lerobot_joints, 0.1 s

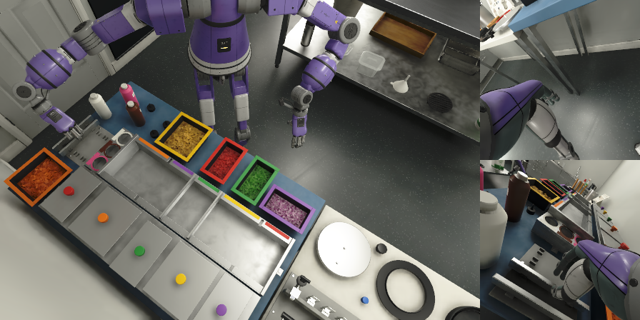R joints -12 62 36 50 101 -86 -101, 207 -631 908, 0 0 -100, 71 70 0, 18, tips 15 30 124, 24 63 125, 6 63 125, -10 40 66. L joints 29 66 -73 109 15 -44 72, 273 279 750, -25 0 -97, -97 1 25, 96, tips 15 12 123, 21 -106 124, 4 -106 125, -13 -107 122. Torso joints 520. Base. Camera 921 -136 1894, -43 11 -89, 19 98 3
{"right_j1.pos": -11.6, "right_j2.pos": 61.9, "right_j3.pos": 35.6, "right_j4.pos": 50.0, "right_j5.pos": 101.4, "right_j6.pos": -86.0, "right_j7.pos": -101.3, "right_grip.pos": 19, "right_thumb_x.pos": 15.0, "right_thumb_y.pos": 29.9, "right_thumb_z.pos": 124.0, "right_index_x.pos": 23.7, "right_index_y.pos": 63.0, "right_index_z.pos": 125.1, "right_middle_x.pos": 6.3, "right_middle_y.pos": 63.4, "right_middle_z.pos": 125.4, "right_ring_x.pos": -9.9, "right_ring_y.pos": 40.3, "right_ring_z.pos": 66.1, "left_j1.pos": 29.4, "left_j2.pos": 65.6, "left_j3.pos": -72.9, "left_j4.pos": 108.7, "left_j5.pos": 14.7, "left_j6.pos": -44.2, "left_j7.pos": 72.0, "left_grip.pos": 100, "left_thumb_x.pos": 15.1, "left_thumb_y.pos": 12.0, "left_thumb_z.pos": 123.1, "left_index_x.pos": 21.1, "left_index_y.pos": -105.7, "left_index_z.pos": 124.2, "left_middle_x.pos": 4.0, "left_middle_y.pos": -106.2, "left_middle_z.pos": 125.3, "left_ring_x.pos": -12.5, "left_ring_y.pos": -106.9, "left_ring_z.pos": 121.5, "t1.pos": 520.1, "forward.pos": 0.0, "left.pos": 0.0, "turn_left.pos": 0.0}

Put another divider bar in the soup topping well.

{"right_j1.pos": -6.7, "right_j2.pos": 61.0, "right_j3.pos": 30.7, "right_j4.pos": 45.6, "right_j5.pos": 100.1, "right_j6.pos": -84.8, "right_j7.pos": -103.7, "right_grip.pos": 14, "right_thumb_x.pos": 15.0, "right_thumb_y.pos": 32.9, "right_thumb_z.pos": 124.0, "right_index_x.pos": 23.7, "right_index_y.pos": 62.0, "right_index_z.pos": 125.0, "right_middle_x.pos": 6.3, "right_middle_y.pos": 61.4, "right_middle_z.pos": 124.4, "right_ring_x.pos": -10.0, "right_ring_y.pos": 40.5, "right_ring_z.pos": 66.0, "left_j1.pos": 29.4, "left_j2.pos": 65.6, "left_j3.pos": -72.9, "left_j4.pos": 108.7, "left_j5.pos": 14.8, "left_j6.pos": -44.1, "left_j7.pos": 72.0, "left_grip.pos": 100, "left_thumb_x.pos": 15.1, "left_thumb_y.pos": 12.0, "left_thumb_z.pos": 123.1, "left_index_x.pos": 21.1, "left_index_y.pos": -105.7, "left_index_z.pos": 124.2, "left_middle_x.pos": 4.0, "left_middle_y.pos": -106.2, "left_middle_z.pos": 125.3, "left_ring_x.pos": -12.5, "left_ring_y.pos": -106.9, "left_ring_z.pos": 121.5, "t1.pos": 520.0, "forward.pos": 0.0, "left.pos": 0.1, "turn_left.pos": 0.0}
